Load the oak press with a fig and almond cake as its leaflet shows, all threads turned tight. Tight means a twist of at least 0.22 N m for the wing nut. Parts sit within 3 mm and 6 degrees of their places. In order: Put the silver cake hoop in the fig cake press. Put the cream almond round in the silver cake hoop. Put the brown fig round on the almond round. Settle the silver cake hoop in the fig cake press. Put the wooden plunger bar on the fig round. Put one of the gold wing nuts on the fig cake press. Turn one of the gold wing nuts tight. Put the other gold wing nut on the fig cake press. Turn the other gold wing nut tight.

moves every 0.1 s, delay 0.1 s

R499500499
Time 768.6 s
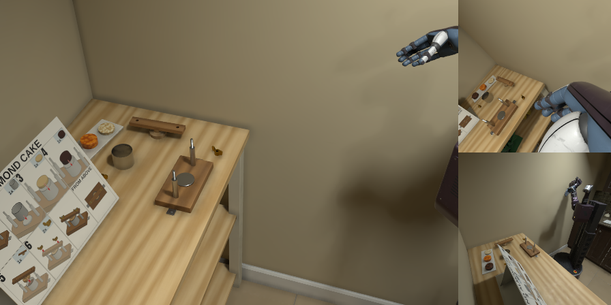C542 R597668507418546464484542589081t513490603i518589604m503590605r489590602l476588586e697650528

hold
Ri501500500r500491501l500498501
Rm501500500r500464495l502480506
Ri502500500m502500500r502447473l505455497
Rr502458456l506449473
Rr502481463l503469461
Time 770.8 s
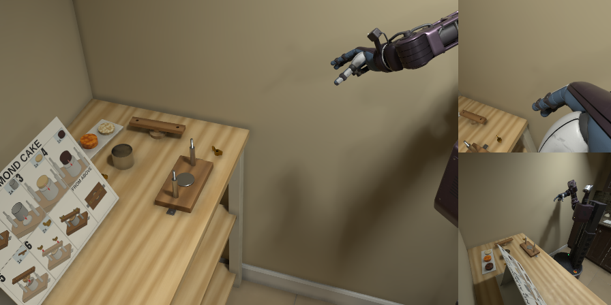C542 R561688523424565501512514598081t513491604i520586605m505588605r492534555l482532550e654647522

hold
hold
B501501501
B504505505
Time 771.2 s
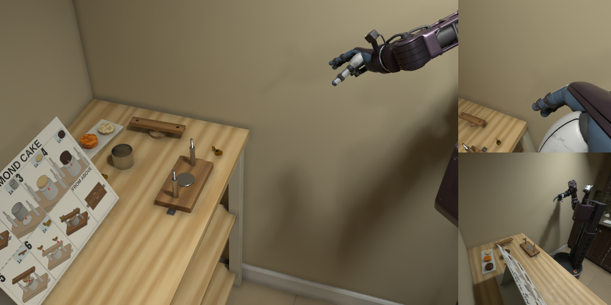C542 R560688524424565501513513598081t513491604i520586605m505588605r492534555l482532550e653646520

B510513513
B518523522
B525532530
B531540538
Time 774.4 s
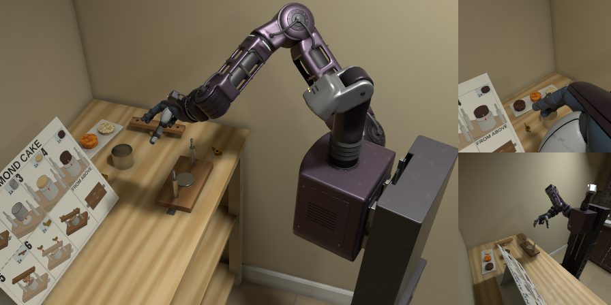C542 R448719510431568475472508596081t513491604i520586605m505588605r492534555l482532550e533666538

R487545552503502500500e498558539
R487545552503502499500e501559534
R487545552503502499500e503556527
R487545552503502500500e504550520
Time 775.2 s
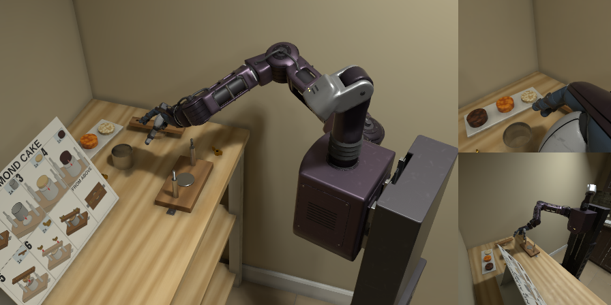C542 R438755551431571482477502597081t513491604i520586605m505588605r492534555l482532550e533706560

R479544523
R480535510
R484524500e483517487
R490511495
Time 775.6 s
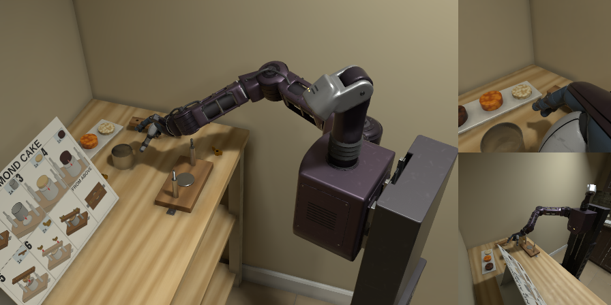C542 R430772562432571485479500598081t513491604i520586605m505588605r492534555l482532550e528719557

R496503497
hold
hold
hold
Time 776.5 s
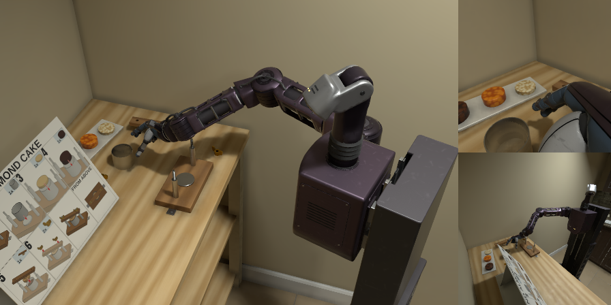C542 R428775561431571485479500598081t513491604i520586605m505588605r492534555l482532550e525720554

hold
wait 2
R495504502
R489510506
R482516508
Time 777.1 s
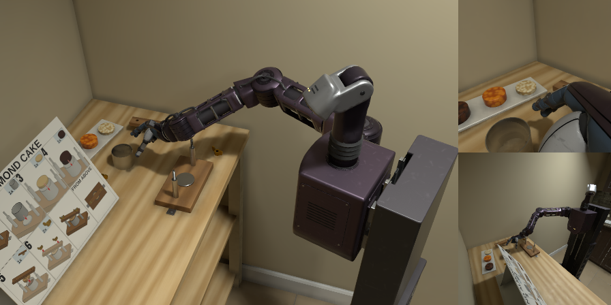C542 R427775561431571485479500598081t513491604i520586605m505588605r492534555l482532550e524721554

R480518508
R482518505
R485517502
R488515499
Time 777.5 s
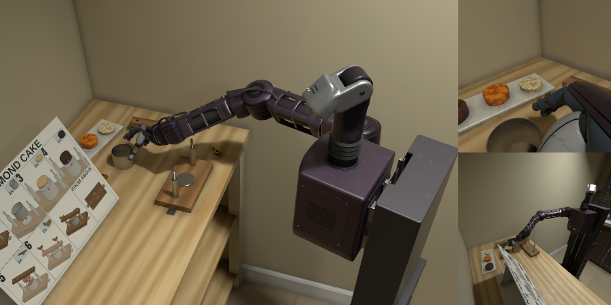C542 R420782564431571484478501598081t513491604i520586605m505588605r492534555l482532550e518727547

R491513498
R495508498
hold
hold
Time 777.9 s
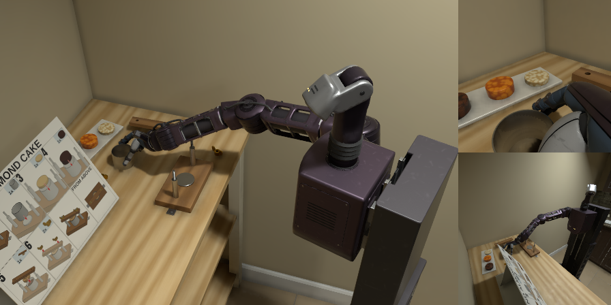C542 R416788564431571485478500598081t513491604i520586605m505588605r492534555l482532550e514733541

hold
R501499499501500500500
Rt500507501i500497500m500495500
Ri500497500
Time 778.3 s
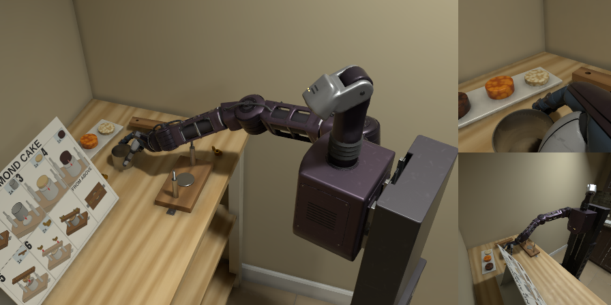C542 R416788564431571485479500598081t513492604i520586606m505587605r492534555l482532550e514733540

Rt500506500i500498499m500495500
Rt500504500i500501499m500495500
Rt500503500i501503499m500495500
Rt499500500i501508498m500495500
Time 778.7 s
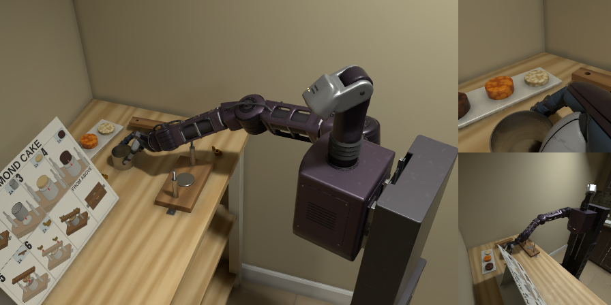C542 R416788564431571485479500598069t513499605i519580607m505580605r492534555l482532550e514733541

Rt500499500m500495500
Rm500495500
Rm500495500
Rm500495500
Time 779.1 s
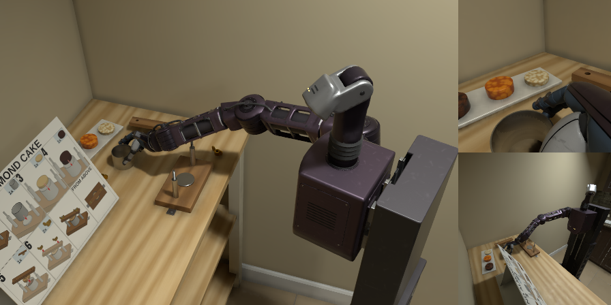C542 R416788564431571485479500598070t513498605i520587605m505574605r492534555l482532550e514733541

Rm500495500
Rm500498500
Rt500506501i499497501m500498500
Rt500513501i499494502m500496499r500500498l500500498
Rt500517501i499492502m500493499
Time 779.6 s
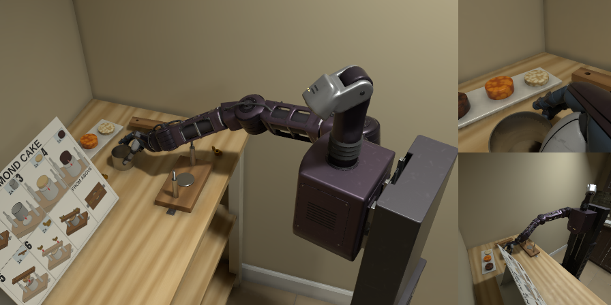C542 R416788564431571485479500598069t513498605i520587605m505571605r492534555l482532550e514733541

Rr500500498l501500498
Rt500512500m500490498r500500498l501501498
Ri500499500r500500498
Rm500489498r500500498l500500498
Ri500499500r500500498l500500498
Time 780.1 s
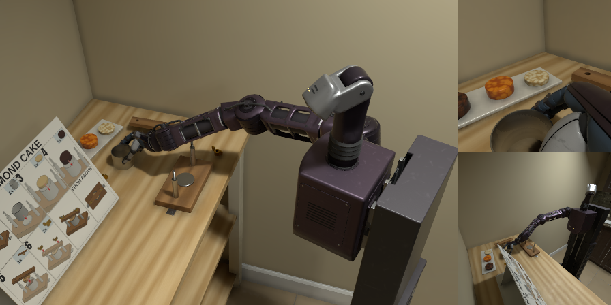C542 R416788564431571485479500598061t513502605i519579607m505572605r492534551l482533546e514733541

hold
Rt499512500r500500498l500500498
hold
R501500499
Rr500501498l500501499
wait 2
R501489499
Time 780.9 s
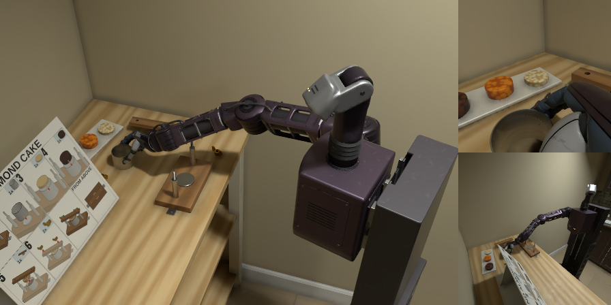C542 R416788564431571485479500598061t513502605i519578607m505572605r492535548l482534543e514733541

R501477498
R504461497500502500500r500501500l500501499
R509452494500503500500
R517444491500506501500
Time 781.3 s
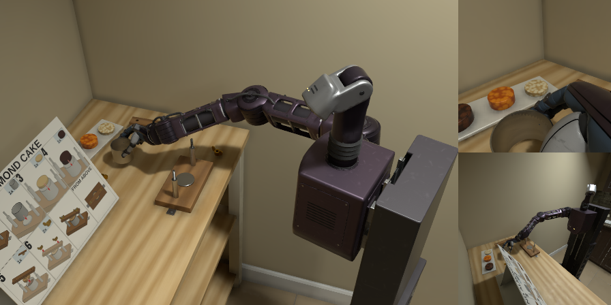C542 R417778564431571486480499598060t513502605i519578607m505572605r492535547l482535543e516728544

R523440487500508501500
R526440486500509500500e518461517
R525443486499509500500e515460511
R521454488499508500500
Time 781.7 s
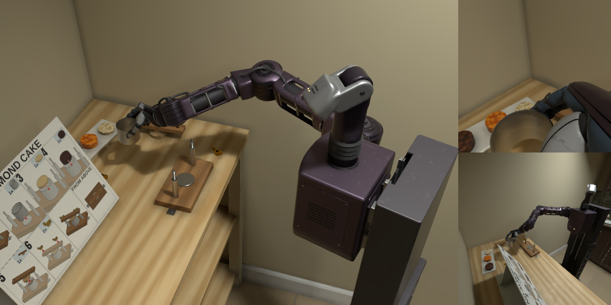C542 R426756560429570494490499600060t513502605i519578607m505572605r492536547l482535543e523714553

R515466490500506500500
R509481494
R503492497500501499500
hold
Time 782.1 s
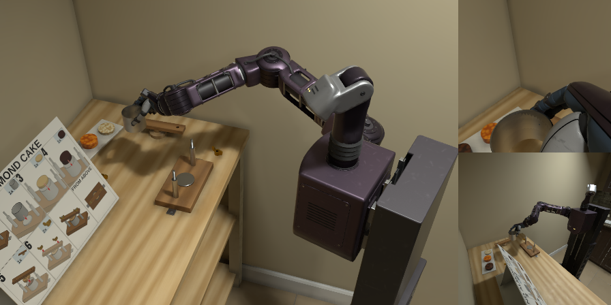C542 R431745558429570498497500600060t513502605i519578607m505572605r492536547l482535543e526705555

hold
hold
hold
B499500499
B494503496
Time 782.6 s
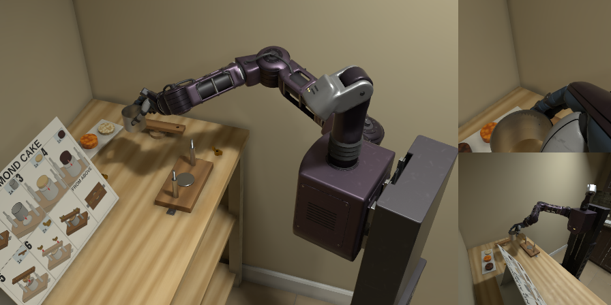C542 R431745558429571498497500600060t513502605i519578607m505572605r492536547l482535543e526704555

B484510489
B473519481
B463526473
B454532467
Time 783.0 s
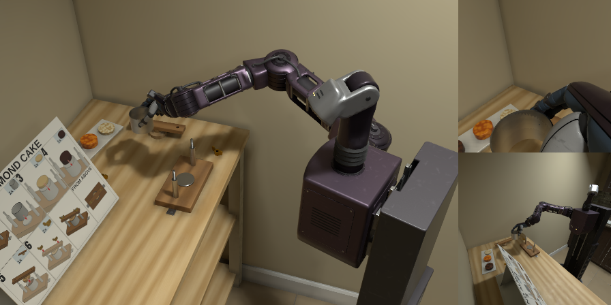C542 R438745555429571501501500600060t513502605i519578607m505572605r492536547l482535543e532704550

B448535463
B446537462
B445538461
B448536463
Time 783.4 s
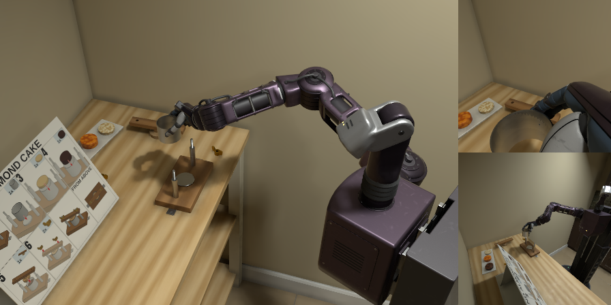C542 R460744543430571508511500599060t513502605i519578607m505572605r492536547l482535543e551704530

B453533466
B460528471
B469522477
B480514485
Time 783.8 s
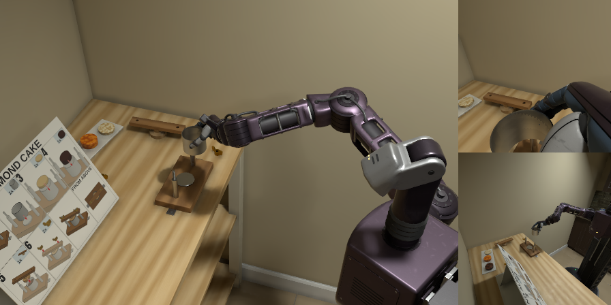C542 R476744531431571515521500598060t513502605i519578607m505572605r492536547l482535543e567704509

B492505494
hold
hold
hold
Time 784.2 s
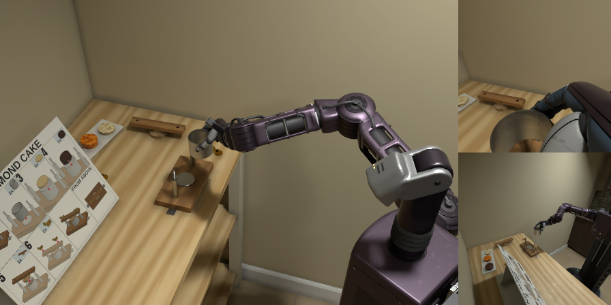C542 R479745530431571516522500597060t513502605i519578607m505572605r492536547l482535543e571704503

hold
hold
R503507496500501500500
R506517496500503500500
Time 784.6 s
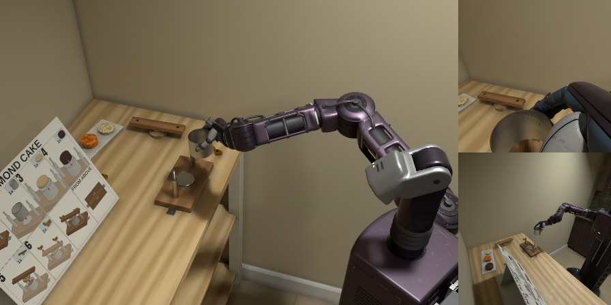C542 R479744529431571516522500597060t513502605i519578607m505572605r492536547l482535543e571704503

R510527493500505500500
R511530491501505500500
R510527491501505500500e500513501
R507520493500504500500e498510500
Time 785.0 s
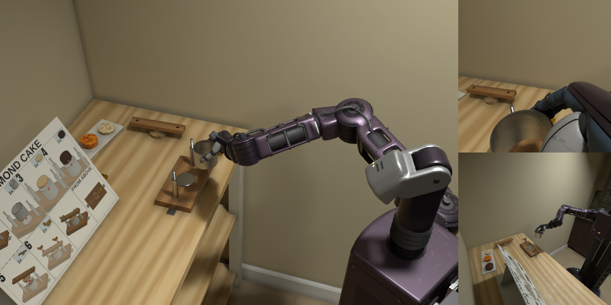C542 R483755527432571520528500596060t513502605i519578607m505572605r492536547l482535543e571709504

R504511495e499505500
Re500501500
hold
hold
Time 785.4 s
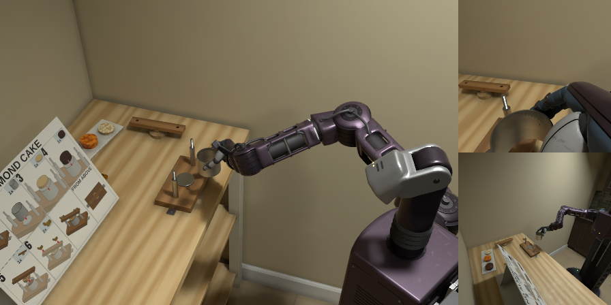C542 R485759526433571522531500595060t513502605i519578607m505572605r492536547l482535543e571712504

hold
hold
hold
R499499499
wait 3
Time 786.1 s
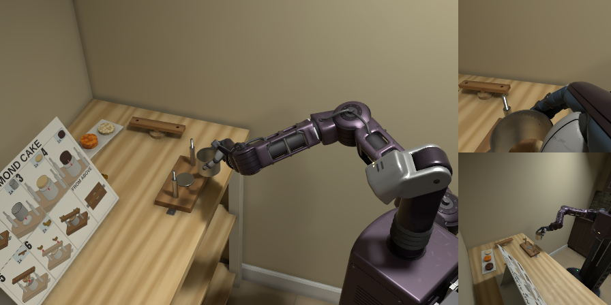C542 R484759527433571522531500595060t513502605i519578607m505572605r492536547l482535543e571711504

R493505503501500500500
R485511508
R476518513
R473521516501500501500
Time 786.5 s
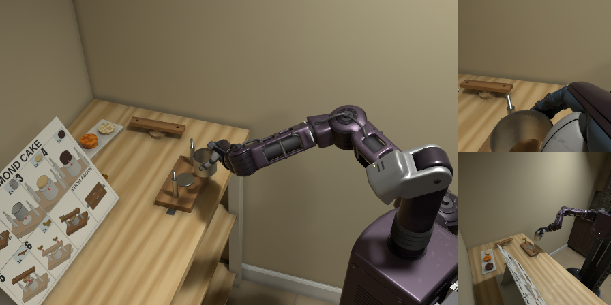C542 R481762529433571522531499595060t513502605i519578607m505572605r492536547l482535543e568713503

R471523517
R471523517
R475524514
R481524511501500501500
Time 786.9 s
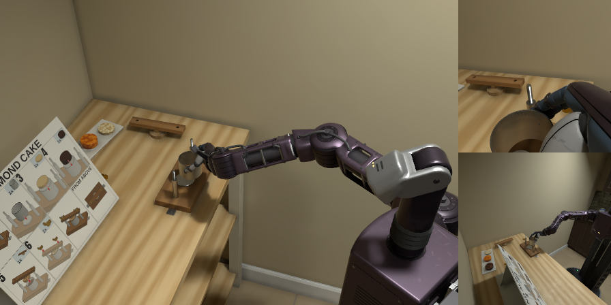C542 R469771536432570522531499595060t513502605i519578607m505572605r492536547l482535543e558722496

R490521506
R496516502
R500513500
R500511499t500509500m500492499
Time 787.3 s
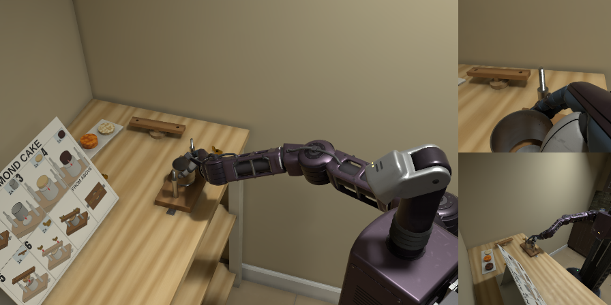C542 R466779538432570523530499595060t513502605i519578607m505572605r492536547l482535543e551730490

R500507498t500503500m500497500
Rt500499500i500501500m500501500
Rt500497501i500503500m500503500
Rt500495501i500504500m500505500
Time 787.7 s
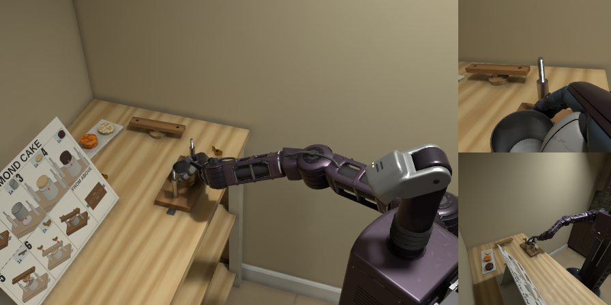C542 R466782538432569523530499595063t512501605i519579607m505574605r492536547l482535543e550732488

Rt500494500i500505499m500512500r500500501l500499503
Ri500502499m500510500r500499505
Ri501502499r500500504l501498505
Rm500501500r500499502l500499502
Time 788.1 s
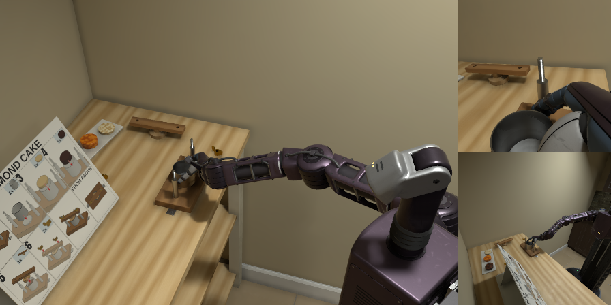C542 R466782538432569523531499595077t512495605i519583606m505585606r492535550l482534545e550732488

Rt500499500i500502500r500498503l500500501
Rl500500501
Ri500501500r500500503
Rl501500503
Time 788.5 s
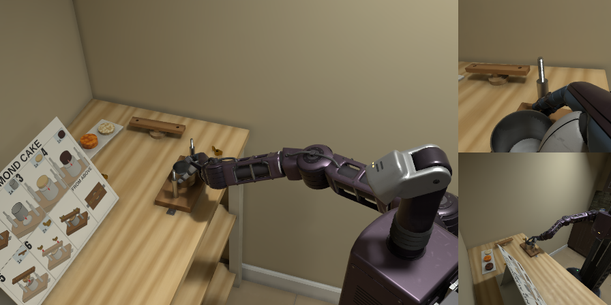C542 R466782538432569523530499595079t512494605i520585606m505585606r492533554l482533548e550732488

hold
R503496498
R507490497
R512482496
R517475494e524487522
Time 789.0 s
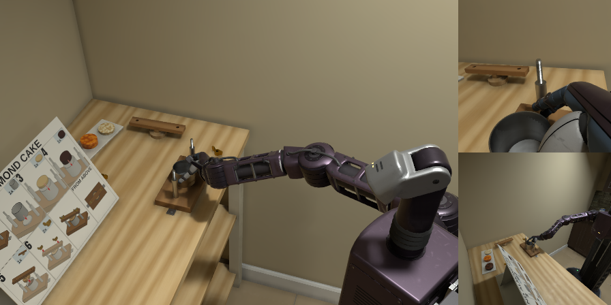C542 R467781538432569523531499595079t512494605i520585606m505585606r492534555l482533550e552731490

R518474493e526489520
R516476494
R511483495
hold
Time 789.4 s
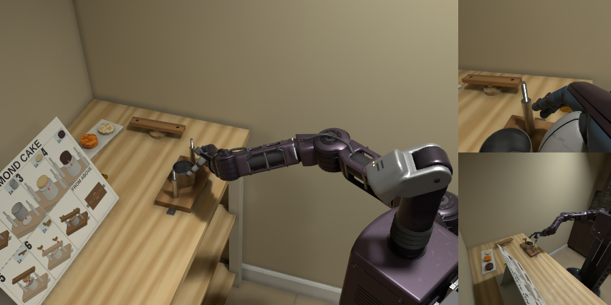C542 R473771536432569523531499595079t512494605i520585606m505585606r492534555l482533550e561726498

R501497498
hold
hold
hold
Rt500499500i499500500m500495499
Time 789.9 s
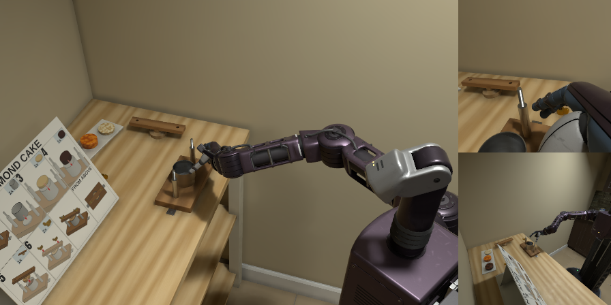C542 R474769536432569523531499595079t512494605i520585606m505585606r492534555l482533550e563725499

Rt500498499i497502499m499476494
Rt500497499i494503499m499457477
Rt500497499i494504498m500461464
Ri498503499m499478468
